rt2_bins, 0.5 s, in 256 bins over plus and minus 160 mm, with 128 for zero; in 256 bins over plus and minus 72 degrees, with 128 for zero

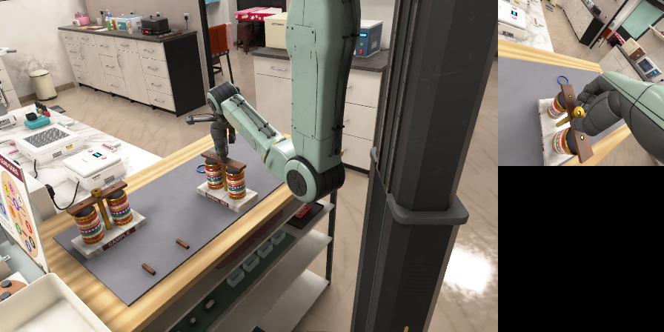R 345 -358 177, 0 0 -100, 22 -98 0, 23, tips 19 33 149, 31 75 150, 8 75 150, -13 48 80. Base. Camera 120 630 723, 12 -85 -51, -99 -10 -7

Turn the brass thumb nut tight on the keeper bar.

0 128 128 128 128 128 116 248 130 147 120 127 118 124 127 118 124 128 128 124 128 128 128
